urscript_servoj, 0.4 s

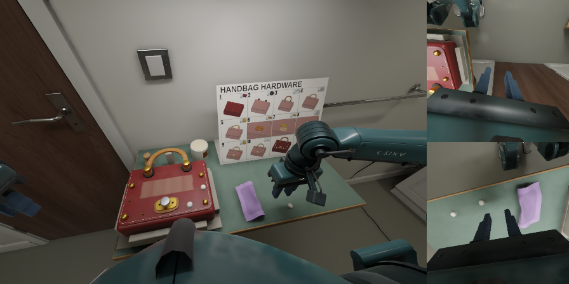R joints 87 73 -98 140 -98 84 -114, 292 -252 73, 0 1 -100, -1 100 1, 29. L joints 108 88 -95 131 -82 99 -146, 306 350 173, 0 1 -100, 16 99 1, 30. Torso joints 348. Base. Head -10 43. Camera 111 -15 482, 72 -13 -68, -18 -98 0
servoj([1.5244, 1.2787, -1.7075, 2.4401, -1.7153, 1.4584, -1.9820]) # right
rq_move(187) # right
servoj([1.8822, 1.5420, -1.6631, 2.2922, -1.4258, 1.7311, -2.5441]) # left
rq_move(185) # left
set_torso([0.348])
set_base([0.000, 0.000, 0.0000])
set_head([-0.1762, 0.7506])

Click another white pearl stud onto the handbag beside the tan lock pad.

servoj([1.4453, 1.5846, -1.7282, 2.3213, -1.7661, 1.3660, -2.3950]) # right
